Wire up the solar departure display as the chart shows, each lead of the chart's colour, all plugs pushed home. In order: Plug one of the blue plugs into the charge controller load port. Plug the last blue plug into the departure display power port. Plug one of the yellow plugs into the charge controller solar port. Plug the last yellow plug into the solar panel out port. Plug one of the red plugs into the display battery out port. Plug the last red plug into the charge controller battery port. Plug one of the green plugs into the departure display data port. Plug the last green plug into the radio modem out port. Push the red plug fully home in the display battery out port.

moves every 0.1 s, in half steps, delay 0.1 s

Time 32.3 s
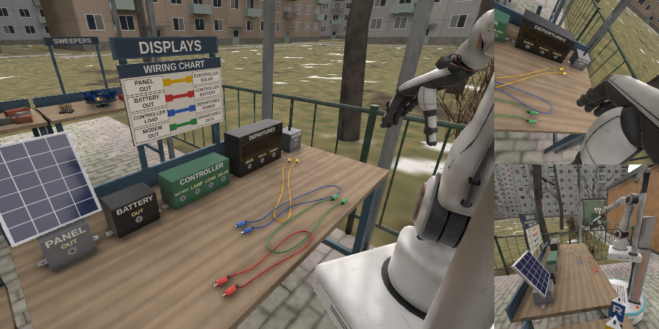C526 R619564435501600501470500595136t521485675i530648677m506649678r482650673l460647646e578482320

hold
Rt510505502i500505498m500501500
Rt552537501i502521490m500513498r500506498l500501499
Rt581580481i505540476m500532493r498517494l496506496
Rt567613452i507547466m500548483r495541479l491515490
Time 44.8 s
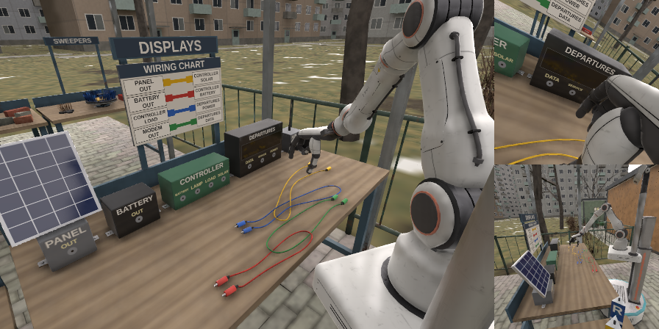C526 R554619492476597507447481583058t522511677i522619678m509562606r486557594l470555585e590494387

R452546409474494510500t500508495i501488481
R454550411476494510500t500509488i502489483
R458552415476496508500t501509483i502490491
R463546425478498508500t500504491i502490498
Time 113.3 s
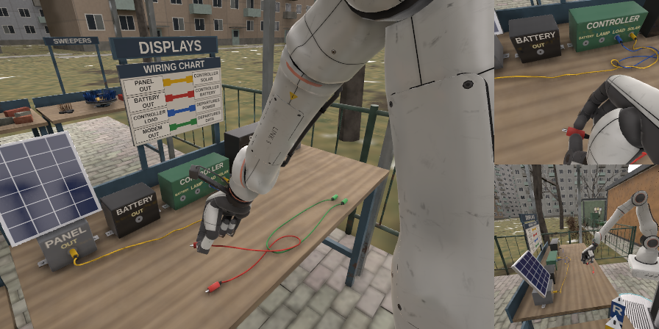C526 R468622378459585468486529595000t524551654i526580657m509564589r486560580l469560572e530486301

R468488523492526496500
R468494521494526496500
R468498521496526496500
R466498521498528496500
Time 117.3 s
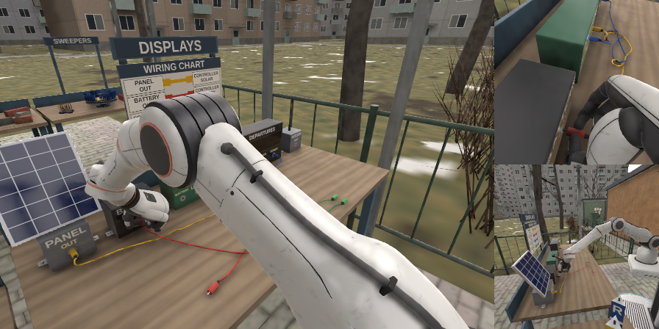C526 R412639423459589519574521564000t524551654i526581657m509564589r486561579l469560572e484529324

hold
R500496500t501506498i501495497m500500501r500500501
R498496502t502509496i502491495m500499502l501499501
R496496502t502513494i502488493
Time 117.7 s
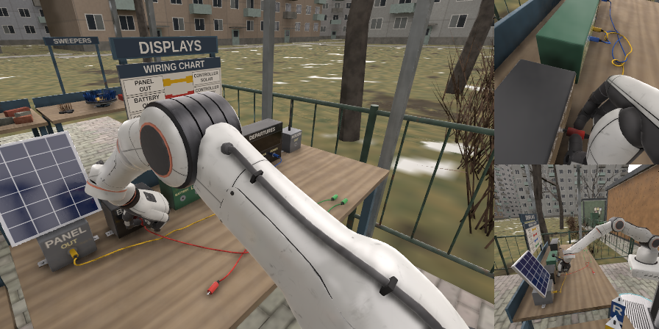C526 R412639423458589519574521564000t524551654i526581657m509564589r486561579l469560572e484528324

R496496504t503515493i503485492m500500499
R496496504t503517492i503483491r499500499
R496496504t504520491i504481490l500501499
R494496506t504522489i504480488
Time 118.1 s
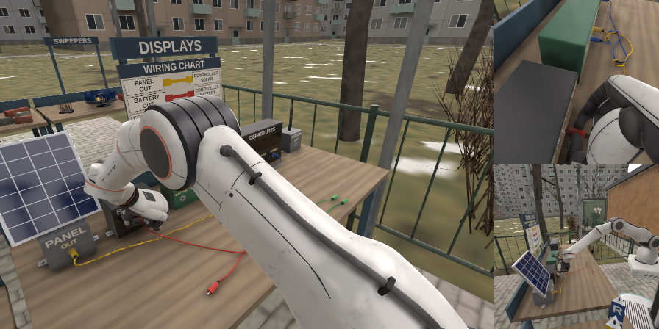C526 R412639423458589519574521564000t524551654i526580656m509564589r486561580l469559573e484529324

R494496506t505524487i505478486r500501499
R492496506
R492494506
R492494506
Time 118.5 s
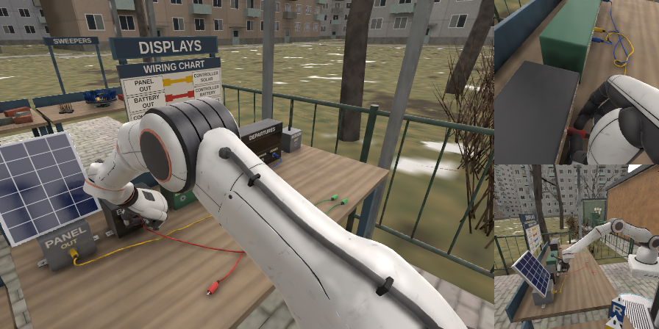C526 R411639424458589519574521564000t523552654i526580656m509564589r485561579l469560572e483531324

R492494506
R492494508
R490492510
hold
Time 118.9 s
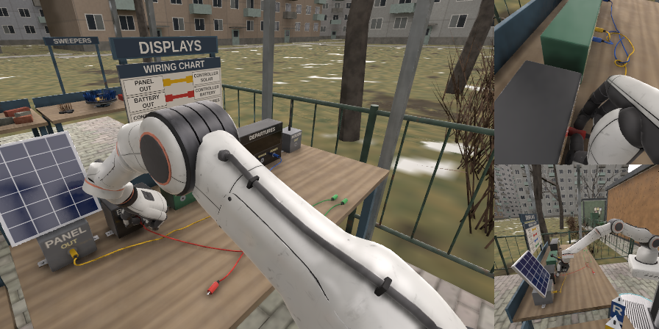C526 R410639424459589519574521563000t523552654i526580656m509564589r486561579l469560572e483532325

hold
R496496504t504518491i503482490
R502498500t501506497i501493497
R502498498t500499500i496500500
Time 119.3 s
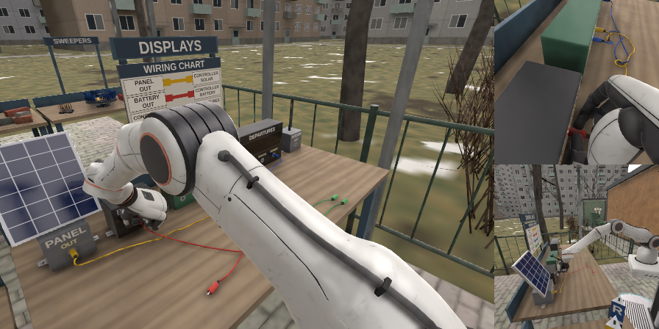C526 R410639424458589520574521564000t522552654i530580657m509564589r486561579l469560572e483531325

R500494500i493502499
R512484492t501498500i498502499
R524466486t501498500i499502500
R538446479498496500500t501494500i499506500m500499503r500499502l500499502
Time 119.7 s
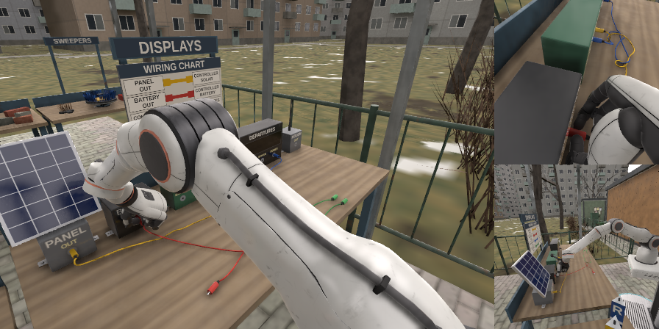C526 R410639425458589519574521564001t522550654i526582656m509564589r486561579l469560572e484530324

R550440473496488500500t501495500m500499508
R563444465492470504500t501497501i499504500m500498510r500497508l501497507
R571458459488454506500t501499501m500499510r500498505l502496506
R567468463488452504500m500500507r500496506l501498507
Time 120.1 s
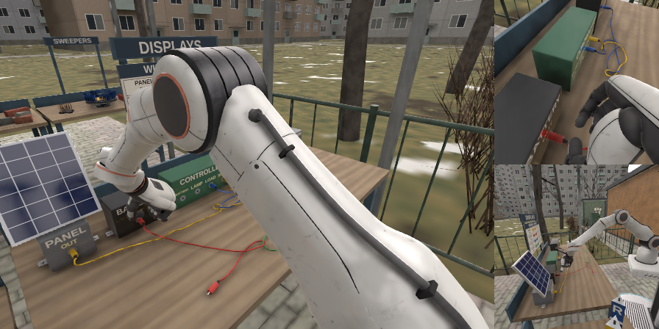C526 R421627418455589512566523571009t523545654i525588656m509562597r486559583l469558575e494513319

R557474469488456504500t501500500m500500503r500498505l501500505
R549478471488460504500m500500503
R548482473492462504500r500500503l501500502
R546484475494464504500r500501502
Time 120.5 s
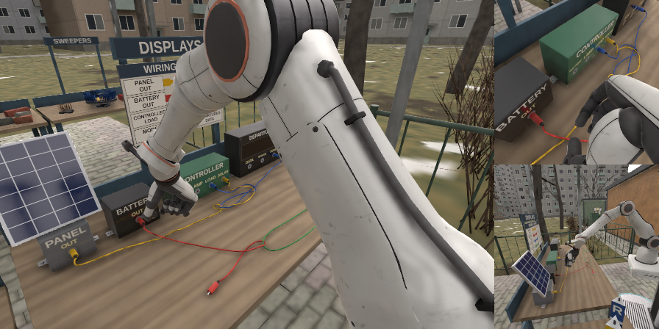C526 R433621409452587490539531587009t524545655i525589656m509561604r486556591l470556583e507501316

R544486475494466504500r500501502l500500501
R542488475494466506500
R544494473496466506500
R544498473498466506500
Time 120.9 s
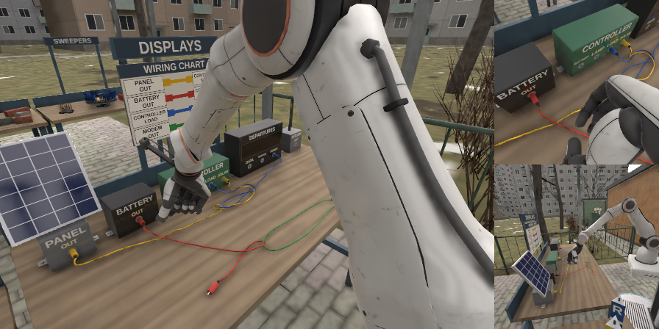C526 R442619403455586475514535593009t524545655i525589656m509561605r486557593l469556585e516496314

R545500471500464506500
R545502469502462506500
R547506469504462506500
R545510469506462506500
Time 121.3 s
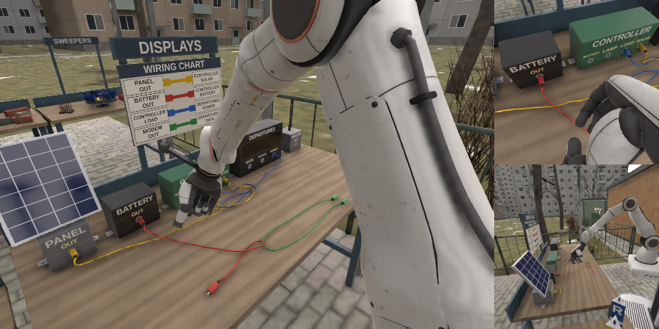C526 R451619397459585465492534594009t524545655i525589656m509561605r486557593l469556585e522494314

R547514467508462508500
R545520465510462510500
R547522465512462510500
R549526465514462510500
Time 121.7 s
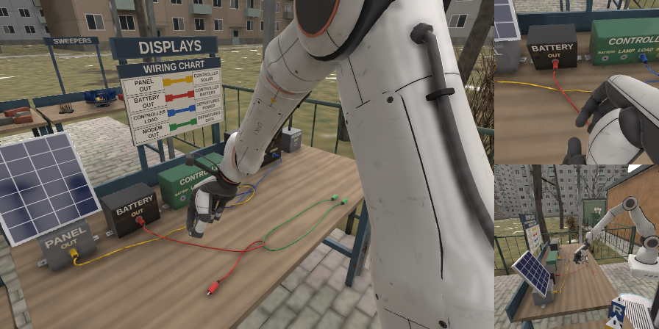C526 R462623389467585460460526588009t524545655i525589656m509561605r486557593l469556585e527493315

R553532461516458510500
R553534459516456512500
R557536457518454514500
R557534459518454512500
